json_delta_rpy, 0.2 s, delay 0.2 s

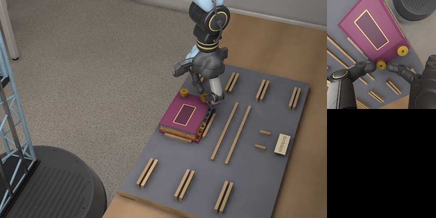R 673 89 76, 0 0 -100, -68 73 0, 25, tips 0 -25 158, 30 123 159, 0 23 161, -30 125 157. Camera 867 -978 1002, -21 71 -67, 96 28 -1

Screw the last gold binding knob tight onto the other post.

{"arm": {"grip": 0.02, "thumb": {"thumb_x": 0.0, "thumb_y": 1.6, "thumb_z": 0.0}, "middle": {"middle_x": 0.0, "middle_y": -2.5, "middle_z": 0.0}}}
